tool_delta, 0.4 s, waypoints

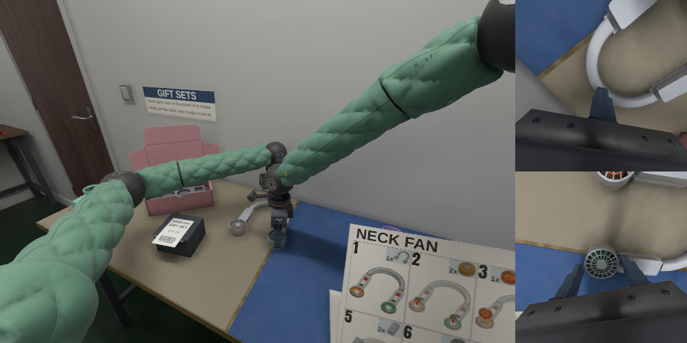R 63 512 541, 0 100 0, 4 0 100, 67. L 66 518 742, 0 100 0, -95 0 -30, 0. Base. Camera 552, 0 46 89, 100 0 0

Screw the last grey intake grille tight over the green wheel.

R499500500500500480500 L500500506500500500500 B500500500
